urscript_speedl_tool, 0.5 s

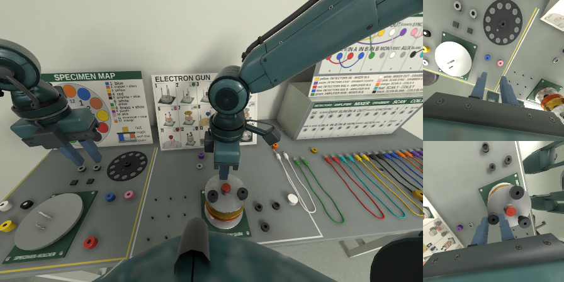R 31 310 229, 0 100 -1, -5 -1 -100, 24. L -299 275 237, 0 100 0, 97 0 24, 29. Base. Camera 465, 0 68 74, 100 0 0

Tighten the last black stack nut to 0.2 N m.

speedl(in_tool([-0.001, 0.000, -0.002, 0.00, 0.00, -0.96]), a=5) # right
rq_move(166) # right
speedl(in_tool([0.000, 0.000, 0.000, 0.00, 0.00, 0.00]), a=5) # left
rq_move(187) # left
set_base([0.000, 0.000, 0.000])
